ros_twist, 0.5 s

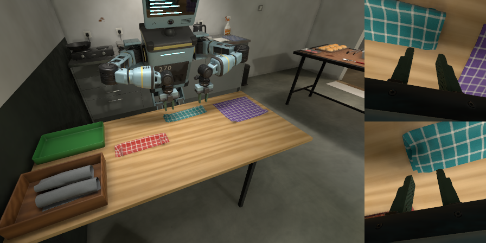R 412 -126 95, -5 0 -100, 2 100 0, 36. L 410 113 94, -6 -1 -100, 1 100 -1, 36. Base. Camera 1342 -362 681, -76 26 -59, 35 94 -4

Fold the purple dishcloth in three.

right_twist: {linear: {x: 0.084, y: 0.003, z: -0.004}, angular: {x: 0.00, y: 0.00, z: 0.00}}
right_gripper: {position: 0.036}
left_twist: {linear: {x: 0.083, y: 0.000, z: -0.005}, angular: {x: 0.00, y: 0.00, z: 0.00}}
left_gripper: {position: 0.036}
cmd_vel: {linear: {x: 0.000, y: 0.000}, angular: {z: 0.000}}
